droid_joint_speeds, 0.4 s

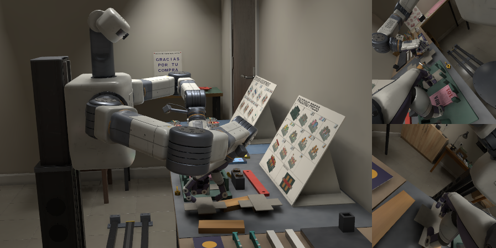R joints 83 55 -92 118 116 -102 -115, 338 -235 841, 0 0 -100, -100 0 0, 33, tips 15 14 109, 15 81 110, 6 43 74, -10 41 66, -21 39 59. L joints 91 48 -95 135 89 -50 -4, 336 44 879, 2 0 -100, 0 100 0, 59, tips 15 -10 124, 24 -83 125, 6 -83 126, -10 -40 66, -22 -39 59. Torso joints 590. Base. Camera 213 -1449 1328, 6 98 -21, 100 -7 -3

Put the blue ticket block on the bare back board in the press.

[0.00, 0.00, 0.00, 0.00, 0.00, 0.00, 0.00, 0.65, 0.000, 0.000, 0.000, 0.000, 0.000, 0.000, 0.000, 0.000, 0.000, 0.000, 0.000, 0.000, 0.000, 0.000, 0.000, 0.07, 0.44, 0.26, -0.25, 0.71, -0.34, -0.79, 0.38, 0.000, 0.000, 0.000, 0.000, 0.000, 0.000, 0.000, 0.000, 0.000, 0.000, 0.000, 0.000, 0.000, 0.000, 0.000, 0.000, 0.000, 0.000, 0.000]
